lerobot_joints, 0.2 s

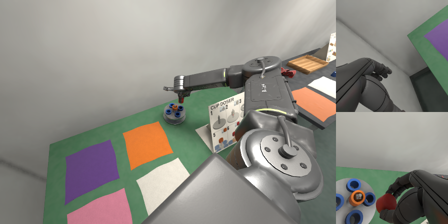R joints 90 71 -116 96 -134 67 -77, 505 -478 1048, -1 -1 -100, 50 -87 0, 24, tips 13 21 104, 21 57 105, 6 57 105, -8 36 47, -18 35 43. L joints 41 110 -70 127 58 -28 42, 370 436 1108, 0 0 -100, -100 0 0, 81, tips 13 10 103, 18 -89 104, 3 -90 105, -11 -90 102, -24 -88 86. Torso joints 909. Base. Head -40 48. Camera 115 -43 1577, 51 -43 -74, -64 -77 1
{"right_j1.pos": 89.6, "right_j2.pos": 70.8, "right_j3.pos": -116.3, "right_j4.pos": 95.7, "right_j5.pos": -133.8, "right_j6.pos": 66.6, "right_j7.pos": -76.6, "right_grip.pos": 30, "right_thumb_x.pos": 13.0, "right_thumb_y.pos": 20.6, "right_thumb_z.pos": 104.4, "right_index_x.pos": 20.6, "right_index_y.pos": 57.4, "right_index_z.pos": 105.5, "right_middle_x.pos": 6.4, "right_middle_y.pos": 56.6, "right_middle_z.pos": 104.6, "right_ring_x.pos": -8.4, "right_ring_y.pos": 35.9, "right_ring_z.pos": 46.8, "right_little_x.pos": -18.1, "right_little_y.pos": 34.6, "right_little_z.pos": 42.9, "left_j1.pos": 41.3, "left_j2.pos": 110.0, "left_j3.pos": -69.6, "left_j4.pos": 127.3, "left_j5.pos": 58.2, "left_j6.pos": -27.8, "left_j7.pos": 42.4, "left_grip.pos": 100, "left_thumb_x.pos": 12.6, "left_thumb_y.pos": 10.3, "left_thumb_z.pos": 103.3, "left_index_x.pos": 17.7, "left_index_y.pos": -89.0, "left_index_z.pos": 104.3, "left_middle_x.pos": 3.4, "left_middle_y.pos": -89.5, "left_middle_z.pos": 105.2, "left_ring_x.pos": -10.6, "left_ring_y.pos": -90.1, "left_ring_z.pos": 102.1, "left_little_x.pos": -23.7, "left_little_y.pos": -87.9, "left_little_z.pos": 85.7, "t1.pos": 908.8, "forward.pos": 0.0, "left.pos": 0.0, "turn_left.pos": 0.0, "pan.pos": -39.9, "tilt.pos": 48.1}

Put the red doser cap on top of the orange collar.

{"right_j1.pos": 89.6, "right_j2.pos": 70.9, "right_j3.pos": -116.3, "right_j4.pos": 95.6, "right_j5.pos": -133.8, "right_j6.pos": 66.4, "right_j7.pos": -76.8, "right_grip.pos": 11, "right_thumb_x.pos": 17.8, "right_thumb_y.pos": 56.7, "right_thumb_z.pos": 87.3, "right_index_x.pos": 17.4, "right_index_y.pos": 37.0, "right_index_z.pos": 98.0, "right_middle_x.pos": 4.9, "right_middle_y.pos": 40.0, "right_middle_z.pos": 96.7, "right_ring_x.pos": -8.5, "right_ring_y.pos": 35.3, "right_ring_z.pos": 47.2, "right_little_x.pos": -17.5, "right_little_y.pos": 33.8, "right_little_z.pos": 43.6, "left_j1.pos": 41.4, "left_j2.pos": 110.1, "left_j3.pos": -69.7, "left_j4.pos": 127.7, "left_j5.pos": 57.8, "left_j6.pos": -28.0, "left_j7.pos": 42.9, "left_grip.pos": 100, "left_thumb_x.pos": 12.6, "left_thumb_y.pos": 10.3, "left_thumb_z.pos": 103.3, "left_index_x.pos": 17.7, "left_index_y.pos": -89.0, "left_index_z.pos": 104.3, "left_middle_x.pos": 3.4, "left_middle_y.pos": -89.5, "left_middle_z.pos": 105.2, "left_ring_x.pos": -10.6, "left_ring_y.pos": -90.1, "left_ring_z.pos": 102.1, "left_little_x.pos": -23.7, "left_little_y.pos": -87.9, "left_little_z.pos": 85.7, "t1.pos": 908.8, "forward.pos": 0.0, "left.pos": 1.9, "turn_left.pos": -0.2, "pan.pos": -39.9, "tilt.pos": 48.0}
